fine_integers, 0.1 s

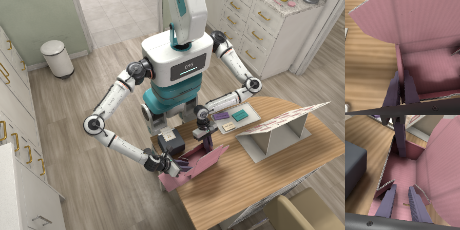R 452 -174 30, 16 72 -68, 96 5 27, 32. L 433 -19 19, 47 2 -88, 5 -100 0, 9. Base. Camera 834 -520 1183, -50 31 -81, 52 85 1
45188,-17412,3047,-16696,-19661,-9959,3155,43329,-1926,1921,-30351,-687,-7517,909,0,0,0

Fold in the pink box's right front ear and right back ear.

45193,-17311,3047,-16723,-19645,-9948,5976,43314,-2033,1825,-30378,-658,-7400,646,-2,-3,-1
